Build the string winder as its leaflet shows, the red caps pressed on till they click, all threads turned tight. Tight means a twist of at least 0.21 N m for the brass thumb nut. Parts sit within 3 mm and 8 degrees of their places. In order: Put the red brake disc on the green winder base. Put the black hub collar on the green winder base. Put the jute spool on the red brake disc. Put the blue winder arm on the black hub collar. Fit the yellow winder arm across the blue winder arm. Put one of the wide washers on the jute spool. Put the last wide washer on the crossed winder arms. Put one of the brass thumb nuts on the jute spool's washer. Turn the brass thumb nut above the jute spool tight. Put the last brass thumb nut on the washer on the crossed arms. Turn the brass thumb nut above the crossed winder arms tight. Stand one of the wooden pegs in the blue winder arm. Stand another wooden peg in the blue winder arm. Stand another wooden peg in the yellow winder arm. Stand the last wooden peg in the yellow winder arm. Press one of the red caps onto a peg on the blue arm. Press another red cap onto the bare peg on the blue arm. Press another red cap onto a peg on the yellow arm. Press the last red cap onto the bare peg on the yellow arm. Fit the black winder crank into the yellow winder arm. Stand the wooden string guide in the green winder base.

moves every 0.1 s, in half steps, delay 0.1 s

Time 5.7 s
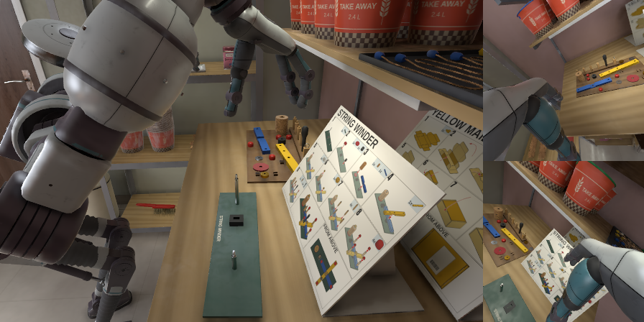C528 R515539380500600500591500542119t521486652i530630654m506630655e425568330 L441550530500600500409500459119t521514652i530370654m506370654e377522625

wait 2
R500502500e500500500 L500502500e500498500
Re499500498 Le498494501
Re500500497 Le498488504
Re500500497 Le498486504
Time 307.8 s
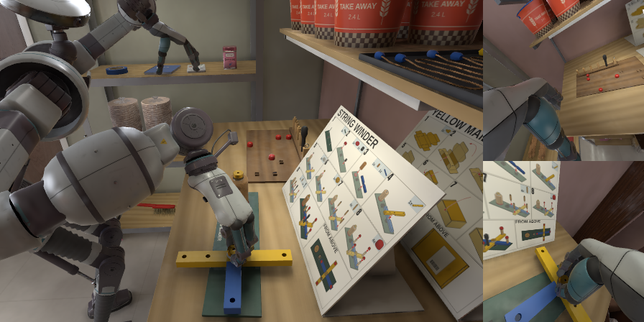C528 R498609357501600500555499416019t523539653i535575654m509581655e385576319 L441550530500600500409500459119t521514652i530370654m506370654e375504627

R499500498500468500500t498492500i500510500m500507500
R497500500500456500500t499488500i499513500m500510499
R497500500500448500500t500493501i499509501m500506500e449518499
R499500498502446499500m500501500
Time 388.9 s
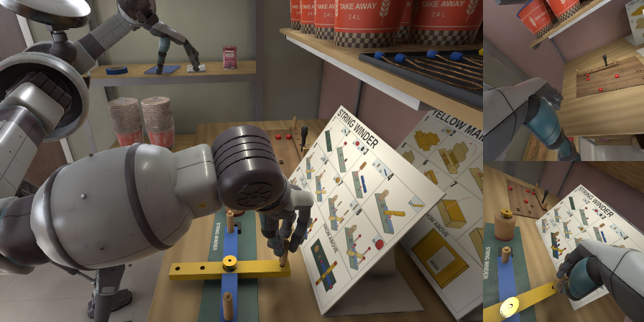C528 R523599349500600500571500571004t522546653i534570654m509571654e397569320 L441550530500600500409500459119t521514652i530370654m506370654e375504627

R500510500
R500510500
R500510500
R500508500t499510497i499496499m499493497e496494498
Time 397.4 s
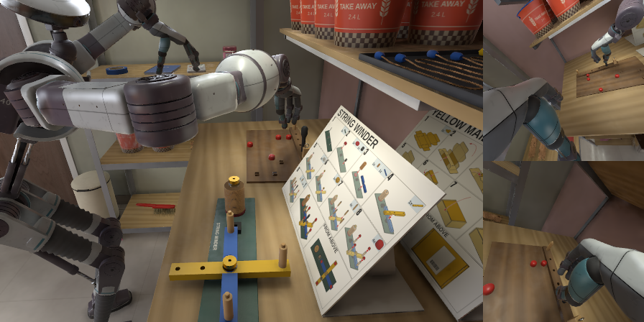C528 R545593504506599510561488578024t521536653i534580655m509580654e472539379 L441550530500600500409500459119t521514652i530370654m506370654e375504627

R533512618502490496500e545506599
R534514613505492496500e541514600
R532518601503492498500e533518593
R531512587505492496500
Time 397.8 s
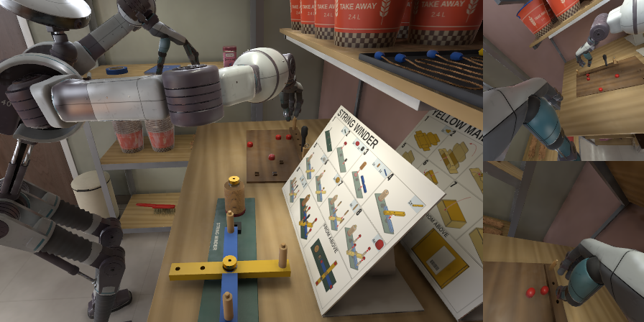C528 R551596529507599512555486582024t521536653i534580655m509580654e481540401 L441550530500600500409500459119t521514652i530370654m506370654e375504627

R524518567503494498500
R521516550502496496500
R516510533502496496500
R509508521503498498500
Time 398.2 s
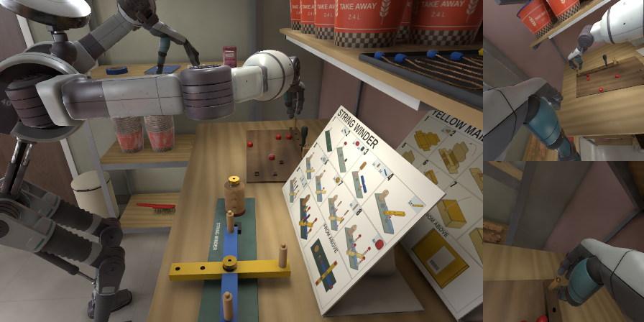C528 R556600543508599513551485585024t521536653i534580655m509580654e484543413 L441550530500600500409500459119t521514652i530370654m506370654e375504627

hold
hold
hold
R500500500
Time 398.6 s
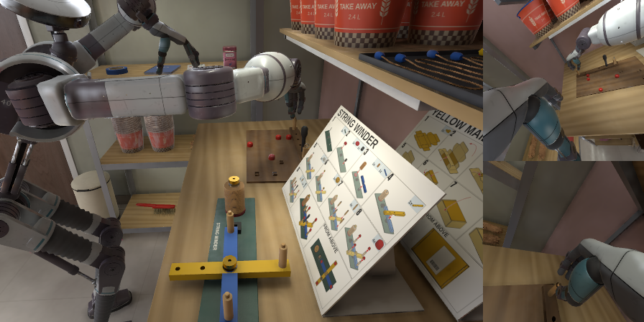C528 R556600545508599515551483585024t521536653i534580655m509580654e484543414 L441550530500600500409500459119t521514652i530370654m506370654e375504627

hold
hold
R500510500 Le500492500
R500522500
R500532500
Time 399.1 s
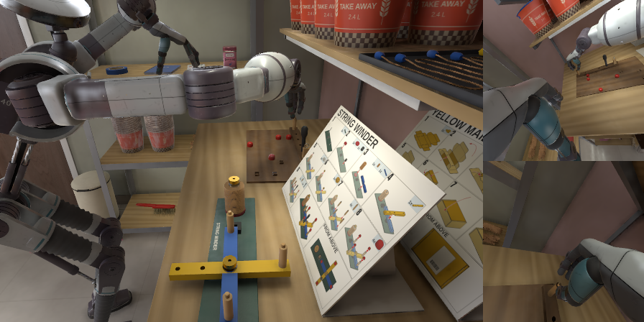C528 R556601545508599515551483585024t521536653i534580655m509580654e484543414 L441550530500600500409500459119t521514652i530370654m506370654e375503627

R499542498500498500500e500508500
R500530500e501492504
R500516500e500488503
R500508500
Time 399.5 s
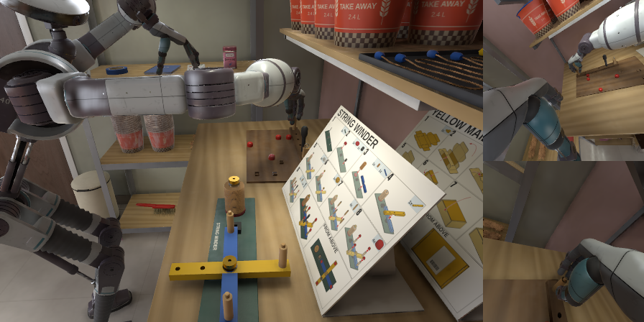C528 R556608545508599515550483585024t521536653i534580655m509580654e484543415 L441550530500600500409500459119t521514652i530370654m506370654e375503627

hold
R500498500
hold
hold
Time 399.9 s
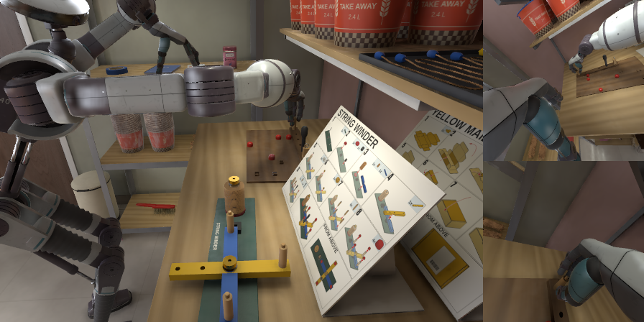C528 R556609545508599515550483585024t521536653i534580655m509580654e484543415 L441550530500600500409500459119t521514652i530370654m506370654e375503627

hold
Rt500503500i500496500m500497500
Rt500504500i500495500m500495500
Rt500504500i500495500
Rt500504500i500494500m500495500
Ri500494500m500495500
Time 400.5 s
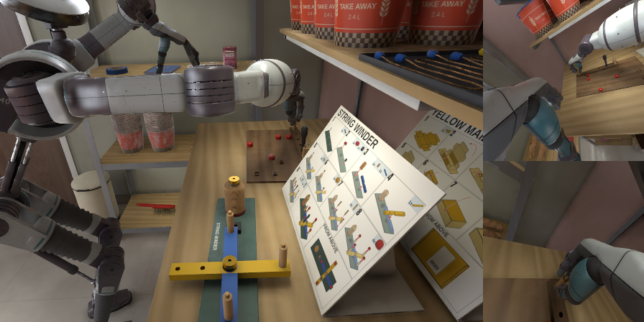C528 R556609545508599515550483585015t521539653i534575655m509576654e484543415 L441550530500600500409500459119t521514652i530370654m506370654e375503627

Rt500503500i499494500m500495500
Rt500503501i499494500m500495500
Rt500504500i500494500m500495500
Rt500501499i500498499m500499499
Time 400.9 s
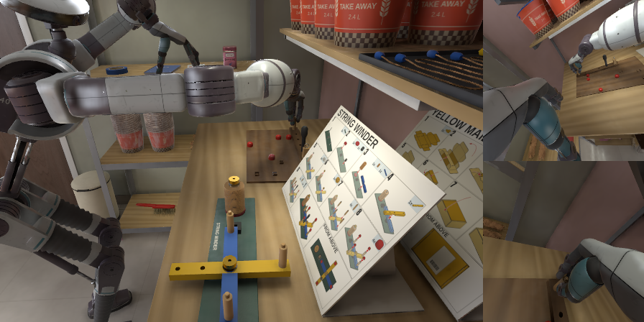C528 R556609545508599515550483585007t521542654i534569655m509570655e484543415 L441550530500600500409500459119t521514652i530370654m506370654e375503627

R500502500t501506497i499497498m500498498
Rt501511496i498497497m500497497
Rt502512497i499496498m500496498
hold
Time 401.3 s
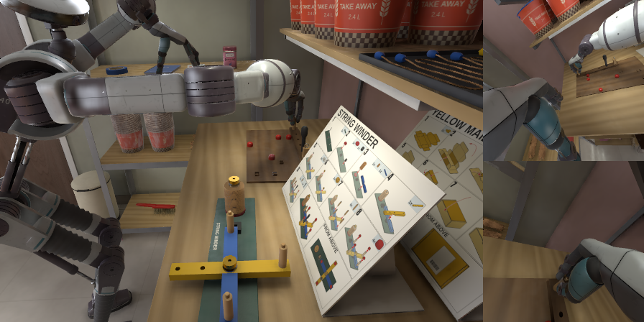C528 R556609545508599515550483585005t521543652i533568654m509570654e484543415 L441550530500600500409500459119t521514652i530370654m506370654e375503627

hold
Rt501509497i499495498m500495498
hold
hold
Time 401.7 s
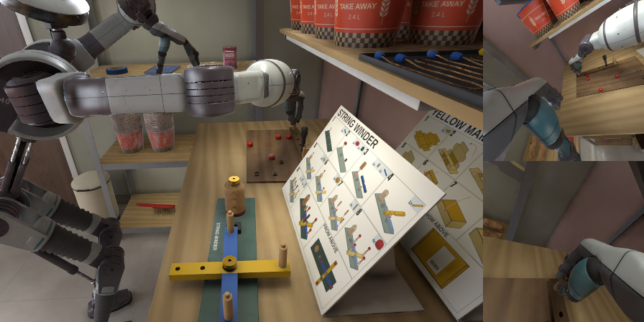C528 R556609545508599515550483585004t522544652i534568654m509570654e484543415 L441550530500600500409500459119t521514652i530370654m506370654e375503627

R500490500
R499480498
R494472492
R485474481
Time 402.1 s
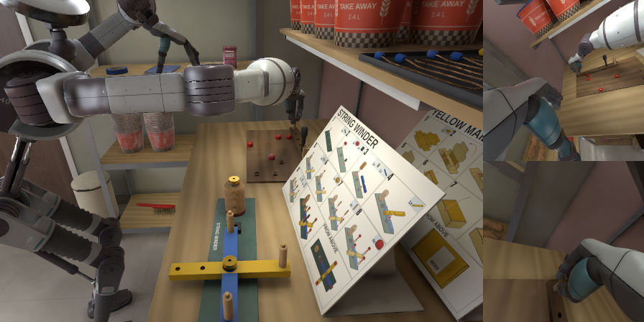C528 R556606545508599515550483585005t522544652i534567654m509570654e484541414 L441550530500600500409500459119t521514652i530370654m506370654e375503627

R474476459500502500500
R461478439
R450478415500502500500e473486405
R442480401501502502500e465490388
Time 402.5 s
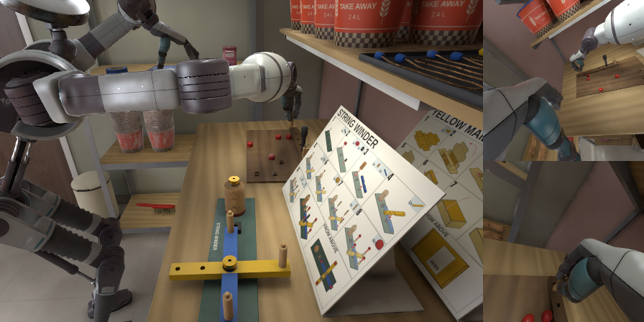C528 R550601535509598515551483584005t522544652i534567654m509570654e480537399 L441550530500600500409500459119t521514652i530370654m506370654e375503628

R439482391500502503500e454494384
R438486389500502503500e448498386
R439490388e442504388
R439492388498502501500e435510389
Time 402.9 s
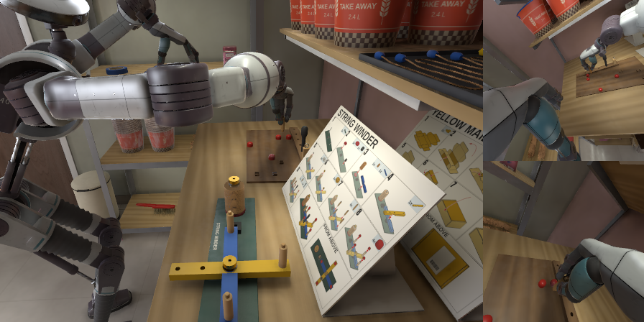C528 R537597512510598515552482583005t522544652i534567654m509570654e469536374 L441550530500600500409500459119t521514652i530370654m506370654e375503628

R440496385498502501500e430514395
R440496385500502503500e421520394
R440496385500502503500e415526399
R439498388500502503500
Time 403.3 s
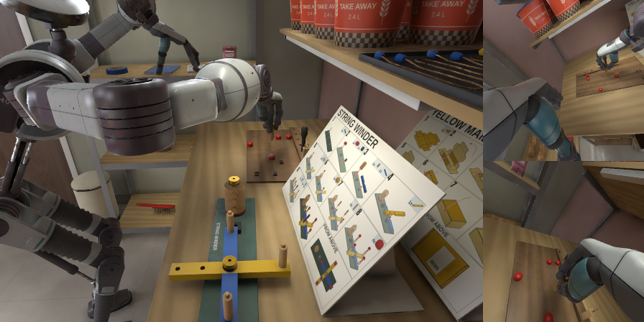C528 R525596488510598515554482582005t522544652i534567654m509570654e453540352 L441550530500600500409500459119t521514652i530370654m506370654e375503628

R438500389500502503500
R436498387498504501500
R438498386
R438498386500502503500
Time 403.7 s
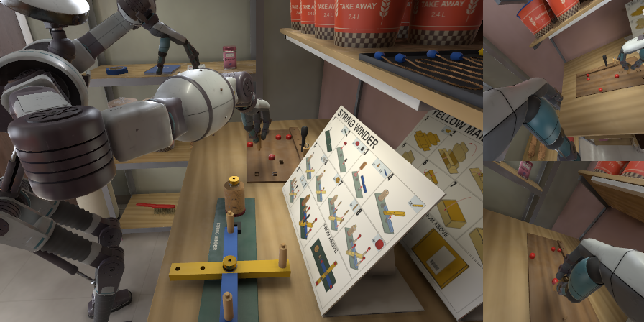C528 R512595464511598515556482581004t522544652i534567654m509570654e430547333 L441550530500600500409500459119t521514652i530370654m506370654e375503628

R438498386498504504500
R438498386
R439498388498504501500e373548453
R441498387498504501500e368544460
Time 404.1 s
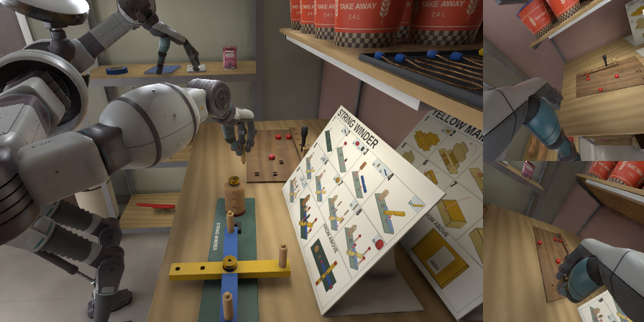C528 R499595440511598515558482580004t522544652i534567654m509570654e404558321 L441550530500600500409500459119t521514652i530370654m506370654e375503628

R442498385500504503500
R444496384500504503500
R447496382498506501500
R450496379498506501500e382538497
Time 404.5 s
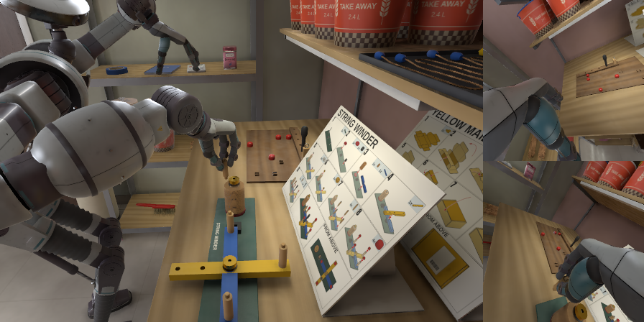C528 R486594416511598514561482577004t522544652i534567654m509570654e376569316 L441550530500600500409500459119t521514652i530370654m506370654e375503628

R455496378500506503500
R459498378498508504500
R463498377497508502500
R468500376498508501500i499496499e424520513
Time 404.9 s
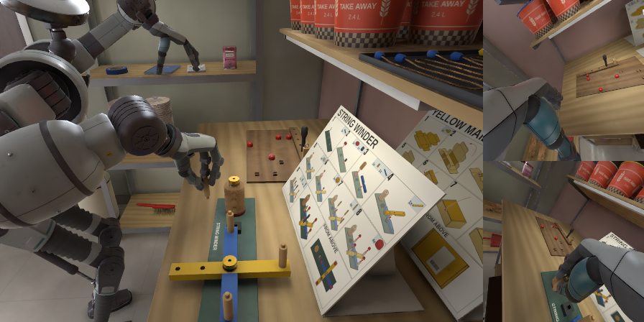C528 R477593390511598514565482574004t522544652i534567654m509570654e355576318 L441550530500600500409500459119t521514652i530370654m506370654e375503628

R472504375498508501500
R475508375498506501500
R481512386498506501500
R487514401e473508508
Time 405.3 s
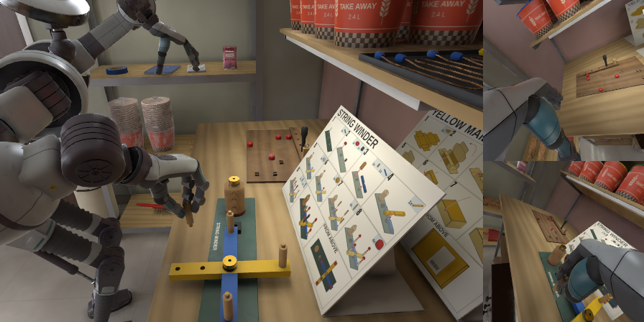C528 R471594365512598513568482571005t522544652i534567654m509570654e343581321 L441550530500600500409500459119t521514652i530370654m506370654e375503628

R492514420500504503500e482498503
R495514438
R498512458498502501500
R501508474
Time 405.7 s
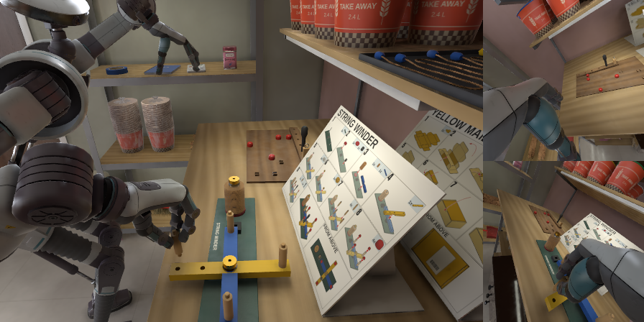C528 R470597349512598513570482569005t522544652i534567654m509570654e340582322 L441550530500600500409500459119t521514652i530370654m506370654e375503628

R500504487
hold
hold
hold
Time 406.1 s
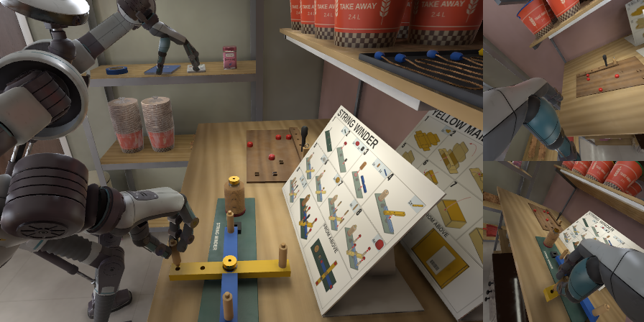C528 R470598347512598513570483569005t522544652i534567654m509570654e340582322 L441550530500600500409500459119t521514652i530370654m506370654e375503627

hold
R499502498
R497504500
R497506500
R497508500
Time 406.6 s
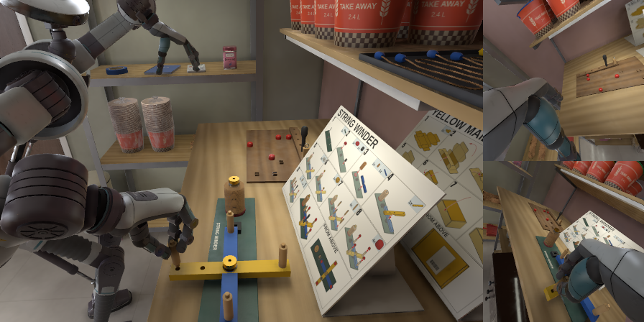C528 R469598347512599513570483569005t522544652i534567654m509570654e340582322 L441550530500600500409500459119t521514652i530370654m506370654e375503627

R497510500499500498500
R499510498
R500510500
R500510500
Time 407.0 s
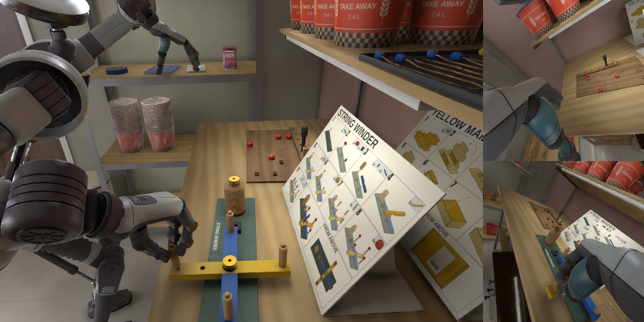C528 R469600347512598512570483569005t522544652i534567654m509570654e339583322 L441550530500600500409500459119t521514652i530370654m506370654e375503627

R500510500
R500508500
R500506500
hold
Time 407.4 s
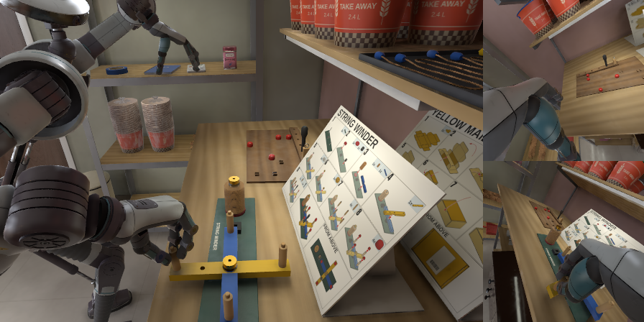C528 R469602347513598512570483569005t522544652i534567654m509570654e338584323 L441550530500600500409500459119t521514652i530370654m506370654e375503627

hold
hold
R501500494
R501500489
R502500483
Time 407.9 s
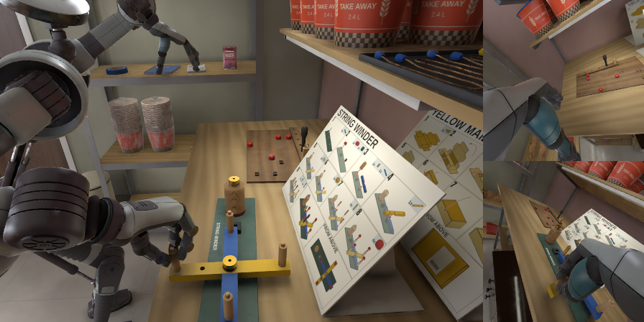C528 R469602345513598512570483569005t522544652i534567654m509570654e339584323 L441550530500600500409500459119t521514652i530370654m506370654e375503627

R503500480
R505500471e505492496
R509500463
R514500459
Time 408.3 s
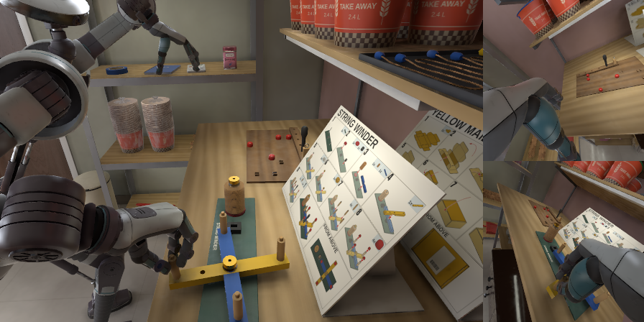C528 R470602340513598512570482569005t522544652i534567654m509570654e340583322 L441550530500600500409500459119t521514652i530370654m506370654e375503627

R517500459
R519500465t500509497i499497499m499494497
R518500471
R514500479
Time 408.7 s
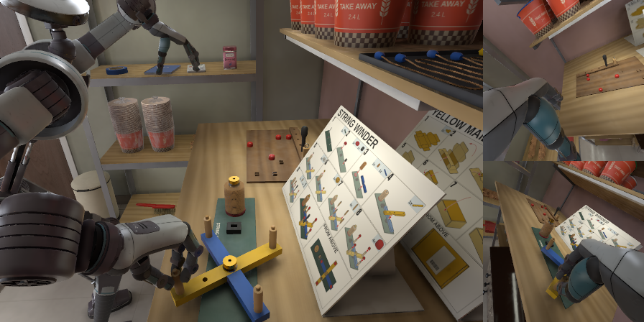C528 R474602332513598512570482569004t522544652i534568654m509570654e345583321 L441550530500600500409500459119t521514652i530370654m506370654e375503627

R512500486
R510500490
R508500491
hold
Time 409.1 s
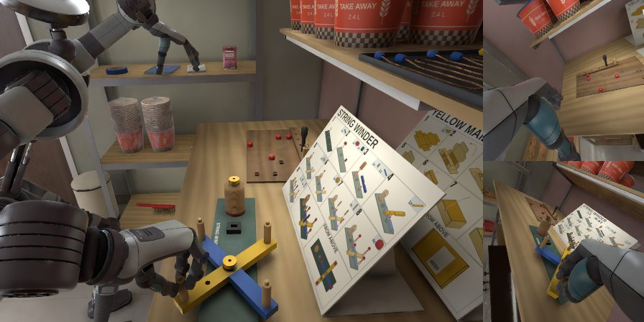C528 R476602329512598512570483569004t522544652i534568654m509570654e347582320 L441550530500600500409500459119t521514652i530370654m506370654e375503627

R502500499
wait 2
Rt500504499i499498499m500497499
Rt500501500i500499500m500499500
Rt500499500i500501500m500501500
